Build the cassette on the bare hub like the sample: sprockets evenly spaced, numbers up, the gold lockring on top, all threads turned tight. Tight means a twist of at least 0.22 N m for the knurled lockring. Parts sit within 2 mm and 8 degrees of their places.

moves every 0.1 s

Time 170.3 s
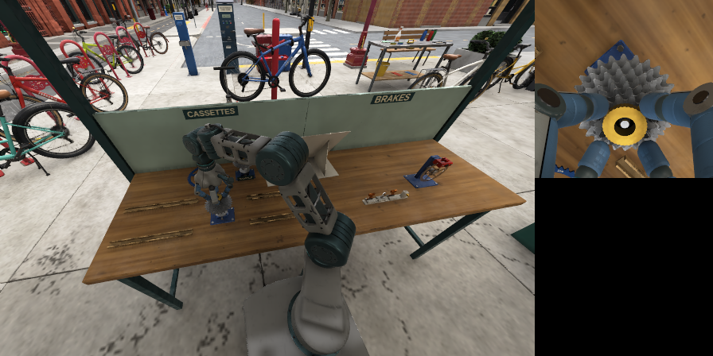C546 R445643364500600500407500463044t500469658i532500657m500532657r468500657e505566327 E488545

R500500500500444500500
R500500500500444500500e500504501
R500500500500444500500
R501500500500444500500
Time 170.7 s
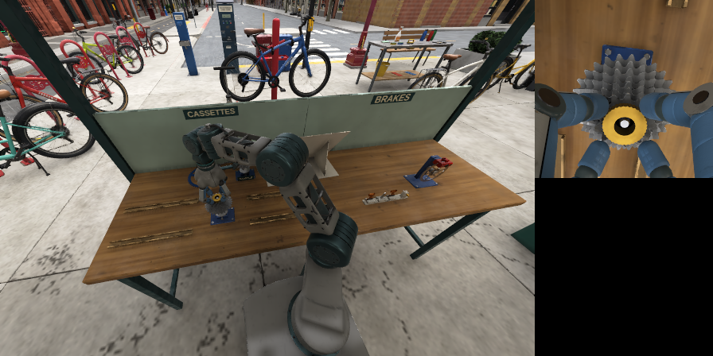C546 R445643364500600500463500407044t500469658i532500657m500532657r468500657e506567327 E488545

R500500499500444500500
R500500500500446500500
R500500500500453500500
R500500500500463500500
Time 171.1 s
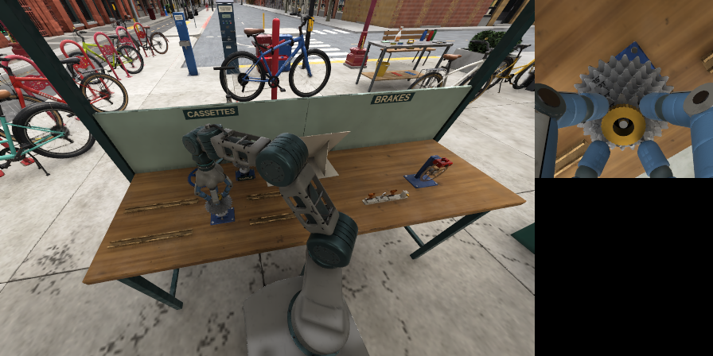C546 R445643364500600500538500407044t500469658i532500657m500532657r468500657e505567327 E488545

R500500500500479500500
R500500500500492501500
hold
Rt500506500i496500500m500495500r505500500
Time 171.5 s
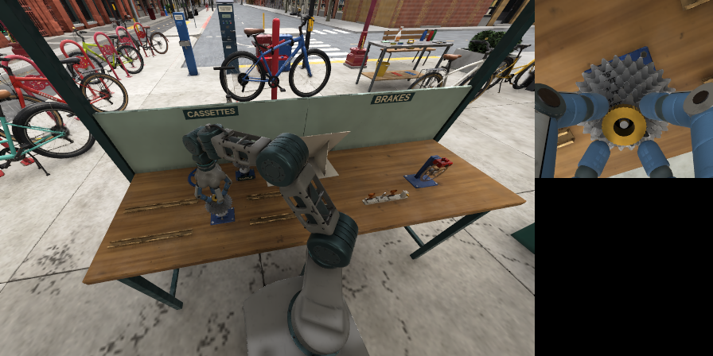C546 R444644364500600500555500417044t500469658i532500657m500532657r468500657e506567327 E488545

hold
Rt500506500i496500500m500495500
Rt500506500i496500500m500495500r505500500
Rt500500499i496500500m500499500r505500500
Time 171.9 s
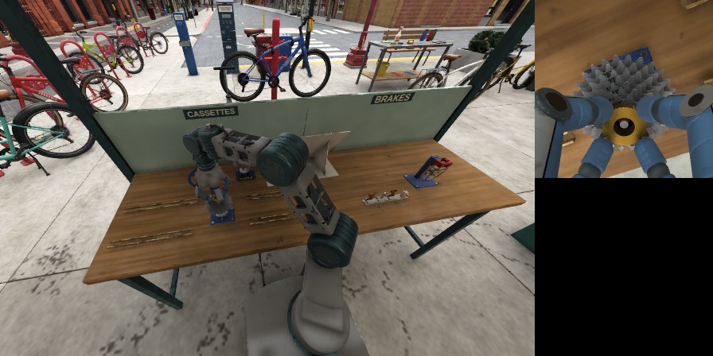C546 R444643364500600500555500417034t500474658i528500657m500527658r473500657e506567327 E488545

Rt500500499i496500500
Ri495500500m500500499r499500500
Rt500506498i496500498m500493497r505500497
R500501500500503499500t500508498i493500497m500490497r509500496
R500501500500515499500m500491497
